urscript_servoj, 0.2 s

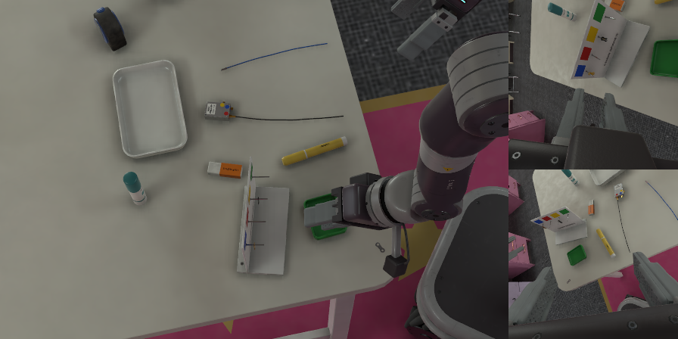R joints -25 7 39 118 -37 -29 -135, 397 44 289, 43 52 -73, 42 -84 -35, 94. L joints 32 15 53 115 -14 -45 -78, 394 352 207, 65 20 -73, -62 -43 -66, 24. Torso joints 858. Camera 218 765 1400, 23 -34 -91, -89 -46 -6
servoj([-0.4450, 0.1164, 0.6890, 2.0545, -0.6387, -0.5050, -2.3566]) # right
rq_move(0) # right
servoj([0.5587, 0.2536, 0.9261, 2.0077, -0.2497, -0.7934, -1.3571]) # left
rq_move(191) # left
set_torso([0.858])

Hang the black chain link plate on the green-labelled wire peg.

servoj([-0.4442, 0.1177, 0.6882, 2.0543, -0.6416, -0.5059, -2.3547]) # right
servoj([0.4456, 0.3347, 0.9257, 1.9540, -0.1269, -0.7899, -1.0412]) # left
